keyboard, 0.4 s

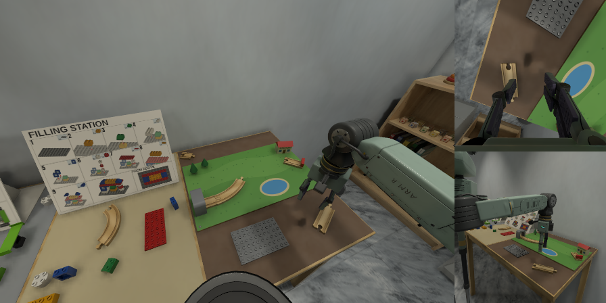R 274 456 300, -1 100 0, -74 -1 68, 52. Base. Camera 554, 0 65 76, 100 0 0

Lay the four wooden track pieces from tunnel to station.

> d50 f39 s16 q1
